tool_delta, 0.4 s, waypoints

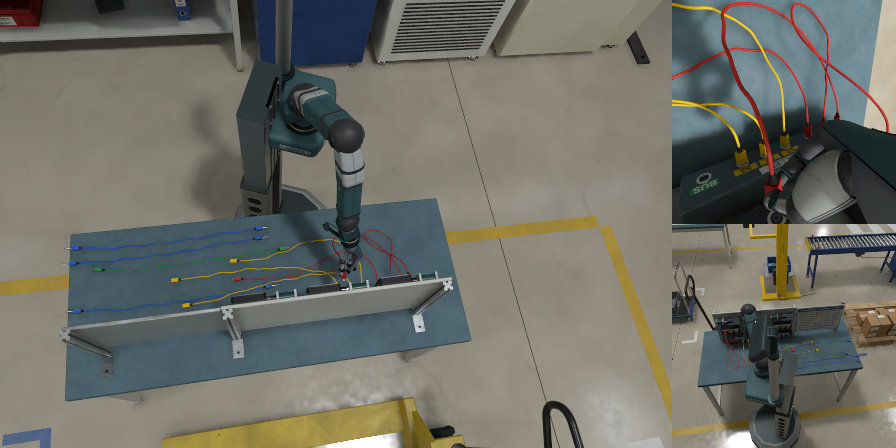R 222 1716 501, -30 58 -75, 75 64 19, 0, tips 15 37 124, 17 59 125, 7 45 63. Base. Camera 2802, 10 92 37, 99 -11 0

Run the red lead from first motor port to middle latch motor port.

R491504516501498502500t506533483i506466481m500500500
